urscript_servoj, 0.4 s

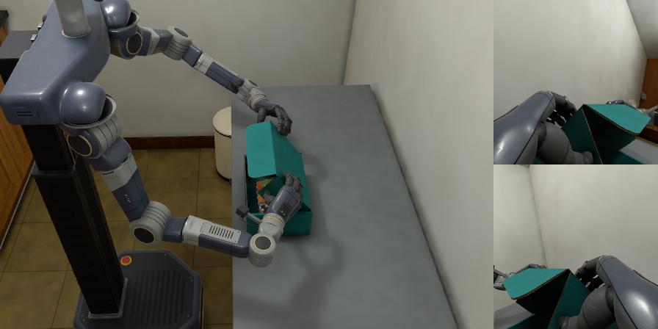R joints 24 26 -8 59 97 -85 -49, 529 -119 1011, -9 92 -37, 76 31 57, 56, tips 15 11 125, 21 82 126, 4 81 125, -13 78 121, -28 79 110. L joints 57 59 -109 63 4 55 99, 525 113 1011, -6 -93 -37, -78 27 -56, 57, tips 15 -11 125, 21 -83 126, 4 -83 125, -13 -83 121, -27 -85 110. Torso joints 682. Base. Camera 415 -1113 2044, 2 72 -69, 100 -3 0
servoj([0.4260, 0.4486, -0.1409, 1.0298, 1.6852, -1.4847, -0.8476]) # right
rq_move(107) # right
set_thumb([0.015, 0.011, 0.125]) # right
set_index([0.021, 0.082, 0.126]) # right
set_middle([0.004, 0.081, 0.125]) # right
set_ring([-0.013, 0.078, 0.121]) # right
set_little([-0.028, 0.079, 0.110]) # right
servoj([0.9886, 1.0255, -1.9013, 1.0988, 0.0671, 0.9652, 1.7327]) # left
rq_move(104) # left
set_thumb([0.015, -0.011, 0.125]) # left
set_index([0.021, -0.083, 0.126]) # left
set_middle([0.004, -0.083, 0.125]) # left
set_ring([-0.013, -0.083, 0.121]) # left
set_little([-0.027, -0.085, 0.110]) # left
set_torso([0.682])
set_base([0.000, 0.000, 0.0000])

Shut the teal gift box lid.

servoj([0.4253, 0.4192, -0.1285, 1.0243, 1.7089, -1.4965, -0.9413]) # right
rq_move(111) # right
set_thumb([0.015, 0.012, 0.124]) # right
set_index([0.021, 0.080, 0.126]) # right
set_ring([-0.013, 0.077, 0.121]) # right
set_little([-0.028, 0.079, 0.109]) # right
servoj([1.0067, 0.9856, -1.8930, 1.0911, 0.0452, 0.9954, 1.6486]) # left
rq_move(105) # left
set_thumb([0.015, -0.012, 0.125]) # left
set_index([0.021, -0.082, 0.126]) # left
set_middle([0.004, -0.082, 0.125]) # left
set_base([0.000, 0.000, 0.0002])
